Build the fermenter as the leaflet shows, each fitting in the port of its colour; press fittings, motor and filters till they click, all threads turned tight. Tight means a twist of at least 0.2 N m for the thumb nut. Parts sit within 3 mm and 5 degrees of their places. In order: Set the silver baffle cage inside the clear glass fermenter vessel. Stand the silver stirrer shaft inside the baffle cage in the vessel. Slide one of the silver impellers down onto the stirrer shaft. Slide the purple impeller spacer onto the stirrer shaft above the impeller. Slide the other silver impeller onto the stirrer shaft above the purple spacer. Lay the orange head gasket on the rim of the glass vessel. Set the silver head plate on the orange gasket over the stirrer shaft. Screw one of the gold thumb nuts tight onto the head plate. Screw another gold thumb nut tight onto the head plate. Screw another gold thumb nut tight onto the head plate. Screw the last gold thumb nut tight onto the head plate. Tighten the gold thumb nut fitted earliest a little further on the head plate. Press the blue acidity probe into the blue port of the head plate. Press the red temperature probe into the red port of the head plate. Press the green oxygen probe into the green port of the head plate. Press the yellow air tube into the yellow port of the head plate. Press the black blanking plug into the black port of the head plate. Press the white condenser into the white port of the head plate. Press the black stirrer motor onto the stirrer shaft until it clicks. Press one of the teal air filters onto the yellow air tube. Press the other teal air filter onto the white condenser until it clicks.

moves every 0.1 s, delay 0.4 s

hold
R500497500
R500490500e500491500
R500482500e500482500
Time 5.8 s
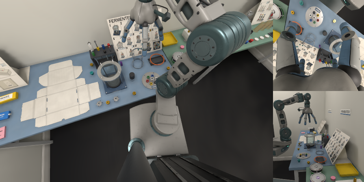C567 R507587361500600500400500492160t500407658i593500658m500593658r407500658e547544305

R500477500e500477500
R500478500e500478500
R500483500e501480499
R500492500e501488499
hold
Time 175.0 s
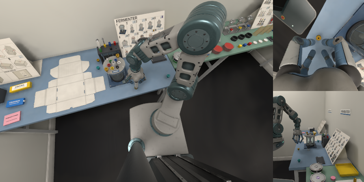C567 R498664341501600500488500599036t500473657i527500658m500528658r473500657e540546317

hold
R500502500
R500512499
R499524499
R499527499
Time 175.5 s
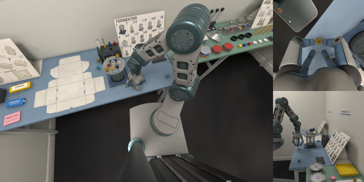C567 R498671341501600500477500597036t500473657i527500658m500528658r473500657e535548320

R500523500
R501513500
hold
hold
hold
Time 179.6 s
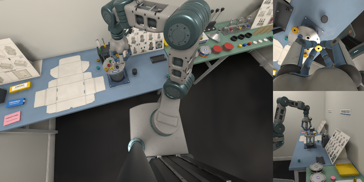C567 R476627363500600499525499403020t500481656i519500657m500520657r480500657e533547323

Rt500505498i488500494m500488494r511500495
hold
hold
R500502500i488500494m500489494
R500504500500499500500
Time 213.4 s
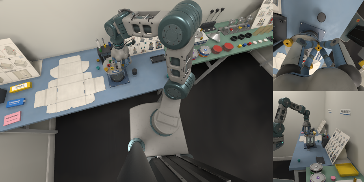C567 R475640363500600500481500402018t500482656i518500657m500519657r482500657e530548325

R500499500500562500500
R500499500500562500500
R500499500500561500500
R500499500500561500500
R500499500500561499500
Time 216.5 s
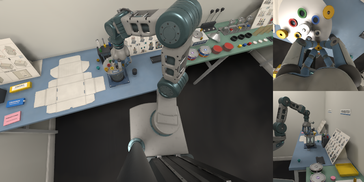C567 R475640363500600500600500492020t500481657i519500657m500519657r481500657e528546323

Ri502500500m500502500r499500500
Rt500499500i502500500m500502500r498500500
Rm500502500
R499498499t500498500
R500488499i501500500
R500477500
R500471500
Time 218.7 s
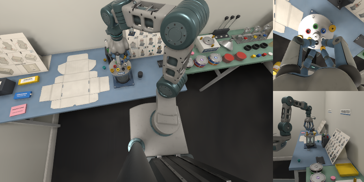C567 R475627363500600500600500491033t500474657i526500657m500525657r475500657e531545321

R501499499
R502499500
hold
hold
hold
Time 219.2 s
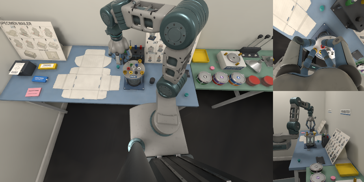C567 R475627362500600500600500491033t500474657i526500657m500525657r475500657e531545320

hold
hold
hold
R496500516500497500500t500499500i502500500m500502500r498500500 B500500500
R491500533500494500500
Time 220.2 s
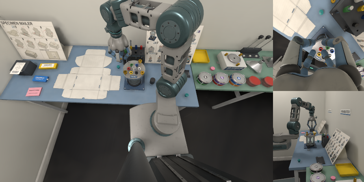C567 R473627369500600500600500495034t500473657i527500657m500527657r473500657e527546325

R483503560501488501500
R484510555501490501500
R485516548501491500500
R488526540501491500500e468550529
R490539532501490501500e475553523
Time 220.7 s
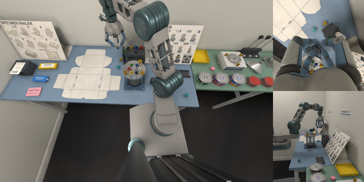C567 R464627400500600499599500517035t500473657i528500657m500527657r473500657e510558345

R492548523501491501500e485543516
R497553514501495501500e495522509
R499553506
R499550501
R498543500
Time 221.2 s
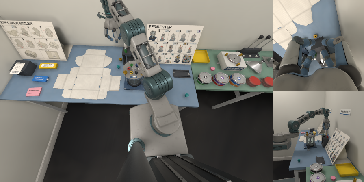C567 R458639423500600499594500534035t500473657i528500657m500527657r473500657e494583362

R499534500
R500524500
R500513500
hold
hold
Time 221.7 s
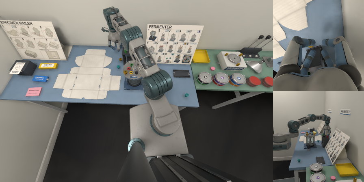C567 R456665427500600500592500538035t500473657i528500657m500527657r473500657e493592365

hold
hold
Rr495500500
Rr493500500
Rr488500503
Rr488500502
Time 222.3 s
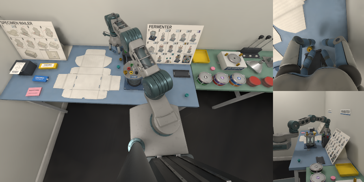C567 R456672427500600500592500538035t500473657i528500657m500527657r473500657e492593365

Rr488500502
Rr488500501
Rr488500501
Rr488500501
Rr487500500
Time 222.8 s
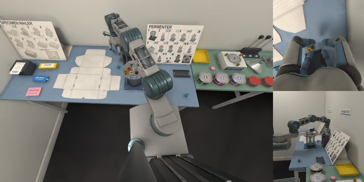C567 R456672427500600500592500538035t500473657i528500657m500527657r460500659e492593365

Rr487500500
Rr487500499
Rr487500499
Rr491500498
Rr487500498
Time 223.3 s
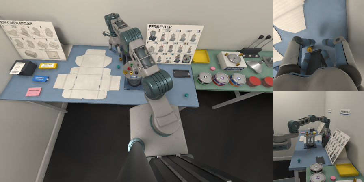C567 R456672427500600500592500538035t500473657i528500657m500527657r442500660e492593365

hold
Rr492500499
Rr494500499
Rr495500499
Rr495500499
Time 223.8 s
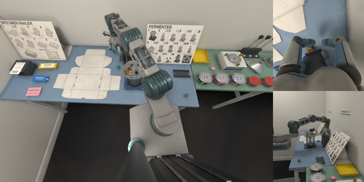C567 R456672427500600500592500538035t500473657i528500657m500527657r425500659e492593365

Rr497500500
hold
hold
R500510500
R501520499
R501523499
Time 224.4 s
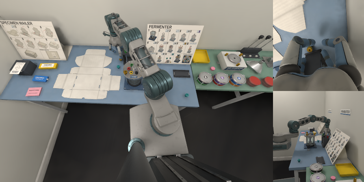C567 R456672427500600500592500538035t500473657i528500657m500527657r415500657e492593365

R500518500
R500510500
hold
hold
R500499500
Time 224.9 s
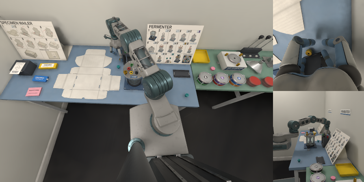C567 R456679426500600500592500538035t500473657i528500657m500527657r415500658e492596366

R499500501
R498500504
R497500507
R496500508
R497500506
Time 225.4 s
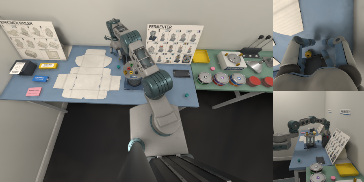C567 R456681427500600500592500538035t500473657i528500657m500527657r415500658e492597366

R499500503e494526498
Re496516498
Re497511498
Re497510498
Re497510498
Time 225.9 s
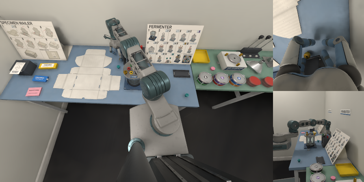C567 R455680429500600500592500538035t500473657i528500657m500527657r415500658e490607367

Re497510499
Re497510499
Re497510499
hold
Re499510499
Re497518498
Re497520498
Re497520498
Re497520498
Re497520498
Re498510499
Re498510499
hold
Re499510499
Re497518498
Re497520498
Re497519498
Re497519498
Re497519498
Re497519498
Re497519498
Re498511499
Re498511499
hold
Re498510499
Re497518498
Re497520498
R500500500500501500500
Re497520498
Re497519498
Re497519498
Re497519498
Re498509499
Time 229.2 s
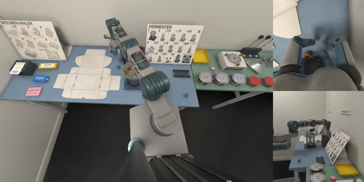C567 R455681430500600500593500538035t500473657i528500657m500527657r415500658e489609366

Re498509499
hold
R499499502501500500500
R499498504502500501500
R498497507503500501500
R497497508504500501500
R496497508504500502500
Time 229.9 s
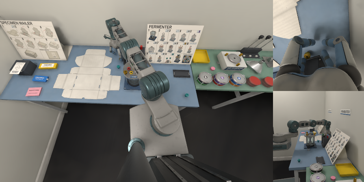C567 R455681430500600500593500538035t500473657i528500657m500527657r415500658e489610366

R496497508504500502500
R499497508504500502500r501500500
R498498506503499501500
R498498504
hold
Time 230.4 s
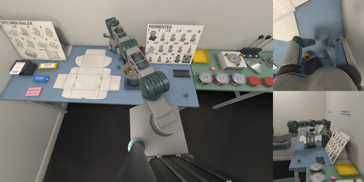C567 R453679433498600505593500538035t500473657i528500657m500527657r415500658e489609366

hold
hold
R499499502501500501500
R498499504502500501500
R498498506503501501500r499500500
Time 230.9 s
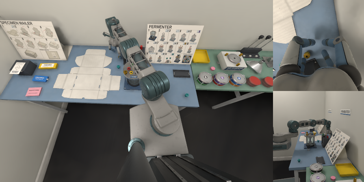C567 R452678436496599509592500538035t500473657i528500657m500527657r415500657e489608366

R497497507504500501500
R496496508504500502500
R497496508504500502500
R498498508504500502500r501500500
R498498506503500501500
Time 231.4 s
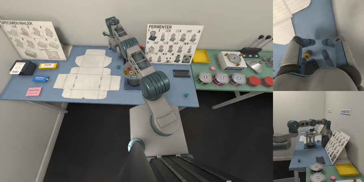C567 R452678437495599512593500538035t500473657i528500657m500527657r415500657e489608366

R498498503502500501500
hold
Rr501500500
R501500501
hold
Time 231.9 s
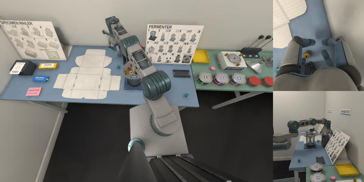C567 R450676441492598518593500538035t500473657i528500657m500527657r414500657e490605366

hold
hold
R501499498499500499500
R502497496498500499500
R502493493497500499500
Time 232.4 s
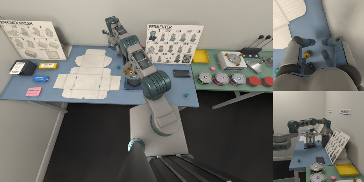C567 R450676441492598519593501538035t500473657i528500657m500527657r415500657e490604366

R504490491496500498500
R505488487494500497500
R506489484493500497500
R507492483492500497500
R508494484492500497500
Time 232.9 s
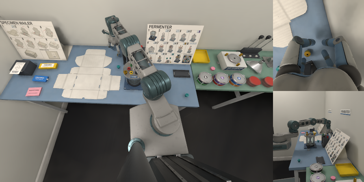C567 R451675440493598517593500538035t500473657i528500657m500527657r415500657e490603366

R506498486493500497500
R505500489495500498500
hold
hold
R500500499
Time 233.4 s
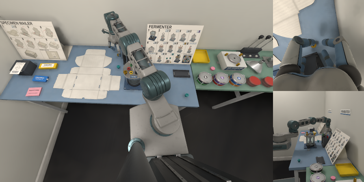C567 R454670432498600505593500538035t500473657i528500657m500527657r415500657e490601366

hold
hold
Rr507500500
Rr513500500
Rr513500500
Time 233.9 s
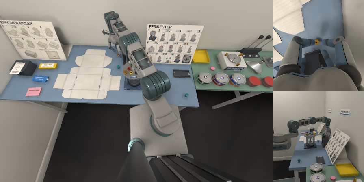C567 R455670429500600500592500538035t500473657i528500657m500527657r415500657e490600366

Rr512500500
Rr513500500
Rr512500500
Rr512500500
Rr512500500
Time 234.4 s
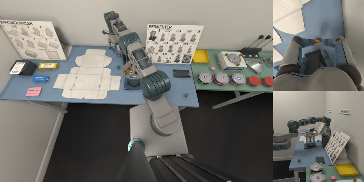C567 R455670429500600500593500538035t500473657i528500657m500527657r426500657e490600366

Rr512500500
Rr512500500
Rr512500500
Rr512500500
Rr512500500
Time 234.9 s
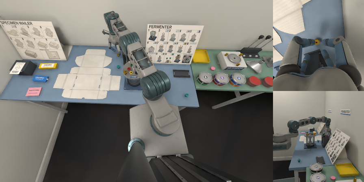C567 R455670429500600500593500538035t500473657i528500657m500527657r443500657e490600366

Rr512500500
Rr512500500
R500494500t500505498i491500497m500491497r506500497
R500480500t500499500i499500500m500499500r502500500
R500466500i501500501m500502501r502500501e494509500
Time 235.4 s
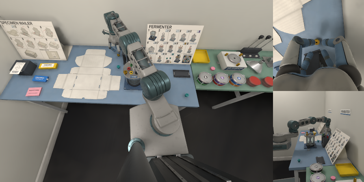C567 R455670429500600500593500538035t500473657i528500657m500527657r461500658e490600366

R501459499r502500501e497504500
R501472497t500499501e501494500
R501487498m500501500r501500500
Ri501500500
hold
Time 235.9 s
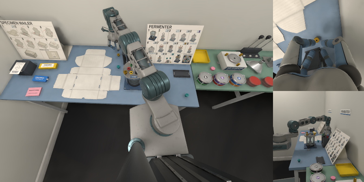C567 R455662429500600500593500538032t500473657i525500657m500525657r471500657e489600366

hold
hold
R501498500e502503502
R501496499e504506503
R501496499e503505502
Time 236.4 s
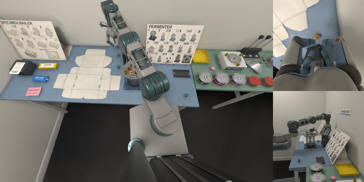C567 R455655429500600500593500538036t500472657i527500658m500527657r472500657e490598365

hold
hold
hold
hold
R501499501
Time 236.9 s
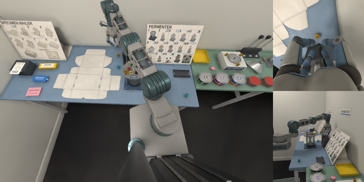C567 R456654428500600500593500538036t500472657i527500657m500527657r472500657e491600366

R500498500e495494498
R500498500e494494497
hold
hold
hold
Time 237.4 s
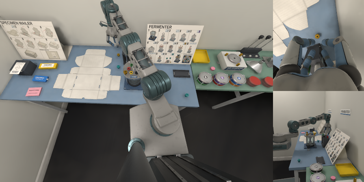C567 R456654428500600500593500538036t500472657i527500657m500527657r472500657e491600366

hold
R499499499e498502500
R499498499500501500500e496505498
Re498505499
hold
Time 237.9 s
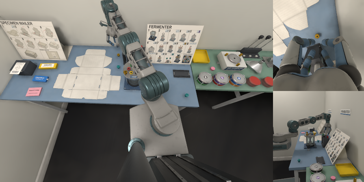C567 R456653429500600500593500538036t500472657i527500657m500527657r472500657e489599365

hold
hold
hold
hold
R500507500e510494504
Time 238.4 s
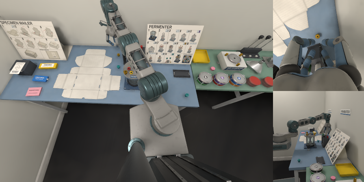C567 R455653428500600500593500537036t500472657i527500657m500527657r472500657e488600365

R501513498
R503516497e516487501
R501516496e509485498
R498523496e504494499
R500536498e504507502
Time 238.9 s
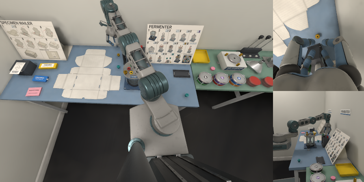C567 R455654428500600500593500537036t500472657i527500657m500527657r472500657e490599366

R501543499
R501541500
R500534500
R500527501500500500500
R500516501
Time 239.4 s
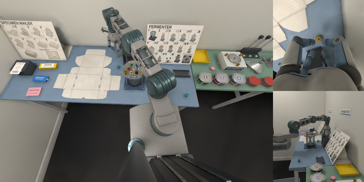C567 R455666427500600500593500537036t500472657i527500657m500527657r472500657e494597366

R499507500
hold
hold
R500484500
R500468500
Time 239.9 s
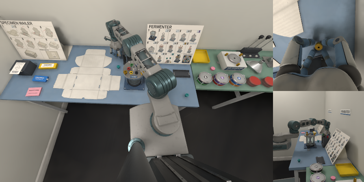C567 R456682426500600500593500537036t500472657i527500657m500527657r472500657e494604367

R501455500
R501452500
R500449500
R500449499
R500449500
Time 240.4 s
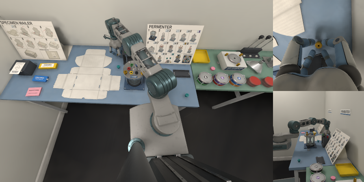C567 R455676427500600500593500537036t500472657i527500657m500527657r472500657e494601366

R500453499500500500500e483504497
R500472497e486506498
R500491497
hold
hold
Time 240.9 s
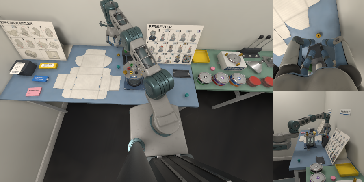C567 R456650427500600500593500537036t500472657i527500657m500527657r472500657e492592365

R499500499
hold
R500499500
R501494499e500502501
R501493498e499503502
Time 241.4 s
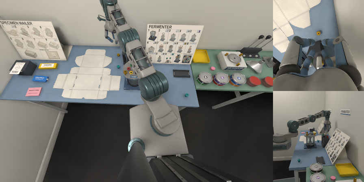C567 R456643426500600500593500537036t500472657i527500657m500527657r472500657e489594364

hold
R500500500
hold
hold
R501498499
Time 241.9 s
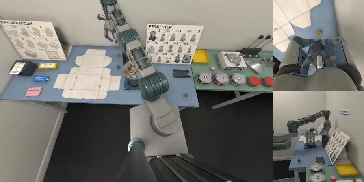C567 R456641426500600500593500537036t500472657i527500657m500527657r472500657e489594364

R501497499e499493499
Re499493498
hold
R500499500
hold
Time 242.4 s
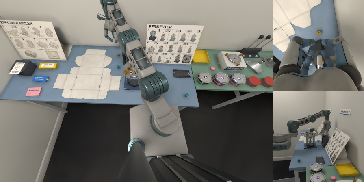C567 R456640426500600500593500537036t500472657i527500657m500527657r472500657e489594364

hold
hold
Re501496500
hold
R500499499e502493499
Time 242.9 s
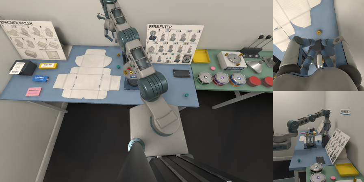C567 R456639426500600500593500537036t500472657i527500657m500527657r472500657e489592364

Re502493499
hold
hold
R500500500
hold
R501502500
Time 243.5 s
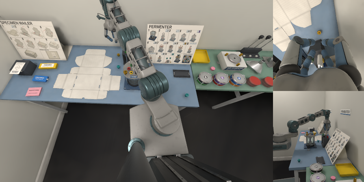C567 R456640425500600500593500537036t500472657i527500657m500527657r472500657e490590363

R500514501
R499527502
R499541502
R499550503
R499553502
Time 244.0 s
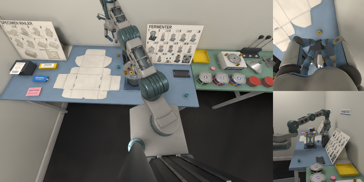C567 R456641425500600500593500537036t500472657i527500657m500527657r472500657e490589363

R499553502
R500547501
R500541500
R500532501
R500524500
